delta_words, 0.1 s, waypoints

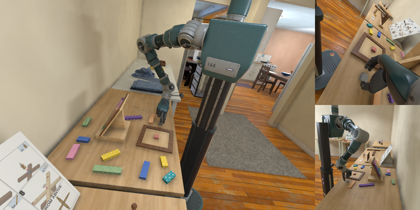R 125 534 866, 0 100 1, -20 1 -98, 41, tips 15 19 124, 24 75 125, 6 75 125, -10 40 66, -22 39 59. Base. Camera 577, 7 44 89, 99 -16 0

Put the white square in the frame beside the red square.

R left 5 down 5 tipaway 0 close 1t500500500i500500500m500501500r500500500l500500500 B500500500
